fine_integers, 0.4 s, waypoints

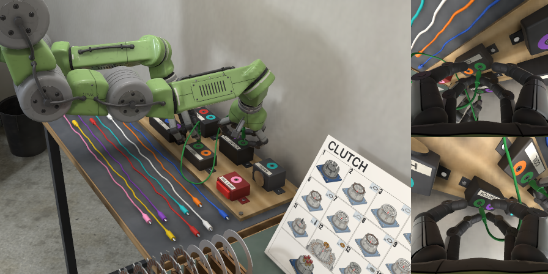R 631 -171 94, 21 40 -89, -59 78 22, 36, tips 18 -26 131, 18 26 130, -18 19 146, -18 -3 142. L 527 -70 78, 25 -32 -91, 60 79 -12, 36, tips 18 26 131, 18 -26 130, -18 -14 146, -18 7 143. Base. Camera -161 -1246 904, 45 72 -52, 85 -53 1
63140,-17099,9371,-8205,26494,4766,3632,1842,-2628,13067,1842,2604,13032,-1842,1904,14603,-1842,-287,14191,52734,-7047,7839,8550,26377,-3349,3641,1842,2630,13081,1842,-2610,13014,-1842,-1390,14616,-1842,732,14308,0,0,0

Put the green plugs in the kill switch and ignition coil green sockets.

63107,-17138,8435,-8202,26480,4769,3631,1842,-2557,12994,1842,2602,13126,-1842,125,13926,-1842,1024,13441,52764,-7032,6893,8557,26474,-3383,3670,1842,2624,13082,1842,-2631,13023,-1842,325,13844,-1842,-828,13524,-2,1,-1
